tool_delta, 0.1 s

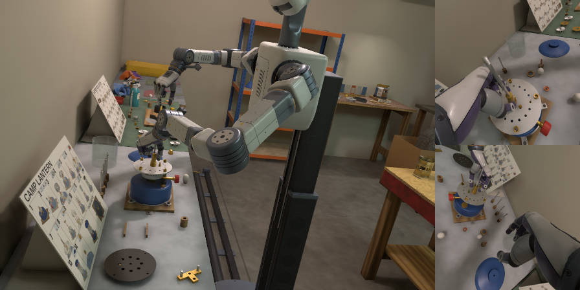R -167 405 1592, 0 100 0, -60 0 -80, 27, tips 15 18 124, 15 76 125, 6 44 75, -10 40 67, -21 39 60. L -157 539 1312, 16 94 31, 91 -2 -42, 13, tips 15 -27 125, 15 -67 126, 7 -44 74, -10 -40 66, -21 -39 59. Base. Camera 1538, 5 33 94, 99 -15 0

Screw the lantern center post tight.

R500500500500500500501t500500500i500500500m500500500r500500500l500500500 L500501500500500500498t500498500i500503500m500500499r500500500l500500500 B500500500
